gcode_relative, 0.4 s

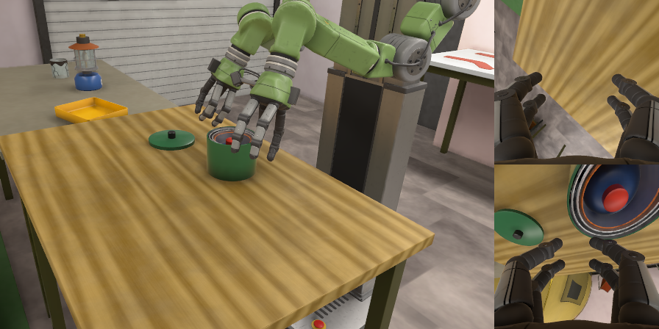R 400 -131 138, 43 -18 -89, 38 93 0, 37, tips 19 -27 146, 18 26 147, -18 27 146, -18 -27 147. L 489 159 169, 42 11 -90, -79 -44 -43, 99, tips 19 58 146, 18 -57 147, -18 -57 147, -18 58 147. Camera 970 698 490, -59 -68 -44, -77 64 4

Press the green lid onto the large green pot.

T1 G91 G1 X3.7 Y-92.9 Z-25.4 A-0.3 B-0.8 C-5.0 S37.2
T2 G91 G1 X0.0 Y0.0 Z0.0 A0.0 B0.0 C0.0 S99.5
